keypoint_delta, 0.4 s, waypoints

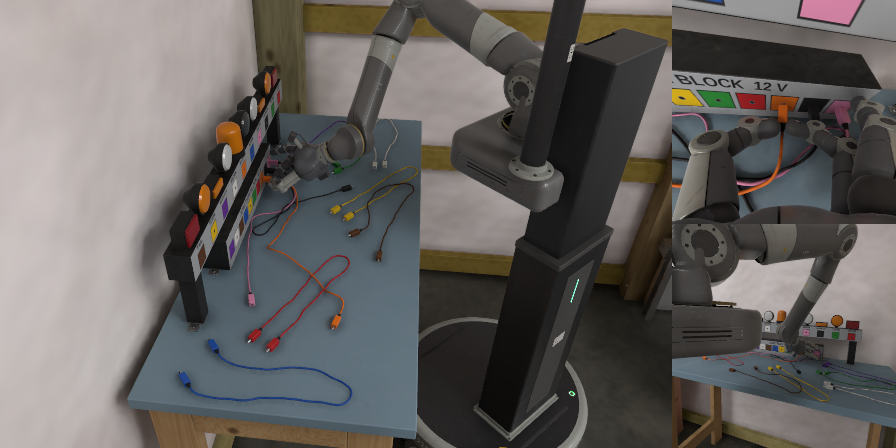R -178 881 1398, -82 54 20, 17 -10 98, 5, tips 0 -17 159, 30 95 176, 0 12 161, -30 97 176. Base. Camera 1778, 0 60 80, 100 0 0

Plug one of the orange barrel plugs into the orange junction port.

R485502502499498505497499494t500515491i500500500m500478486r500498501 B500500500
